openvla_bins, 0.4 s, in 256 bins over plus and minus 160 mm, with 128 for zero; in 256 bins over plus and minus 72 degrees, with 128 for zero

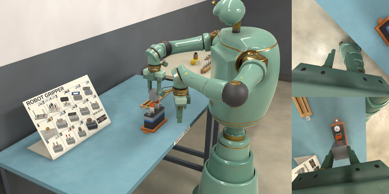R 45 -29 1624, 1 91 42, 86 20 -46, 40. L 151 96 1390, 1 91 41, 1 -41 91, 32. Base. Camera 845, -2 -91 -41

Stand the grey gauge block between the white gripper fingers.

127 133 131 132 130 126 68 128 128 128 128 128 128 75 128 128 128
